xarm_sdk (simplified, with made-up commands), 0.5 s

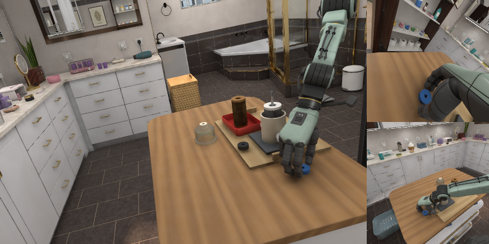R 372 541 799, 0 0 -100, 68 74 0, 50, tips 19 21 148, 31 91 150, 8 91 150, -13 48 80. Camera 532 1219 1271, 22 -90 -39, -97 -16 -18
arm.set_servo_cartesian([371.9, 540.6, 799.0, -179.8, -0.1, 137.5])
arm.set_gripper_position(372)
arm.move_thumb(19.5, 21.4, 148.5)
arm.move_index(30.9, 90.8, 149.7)
arm.move_middle(8.3, 91.0, 149.6)
arm.move_ring(-13.4, 48.4, 79.6)

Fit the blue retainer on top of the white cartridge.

arm.set_servo_cartesian([372.0, 540.9, 798.8, -179.9, -0.1, 137.5])
arm.set_gripper_position(230)
arm.move_thumb(19.5, 32.5, 148.5)
arm.move_index(30.9, 79.6, 149.7)
arm.move_middle(8.3, 79.8, 149.6)
arm.move_ring(-13.3, 48.4, 79.7)
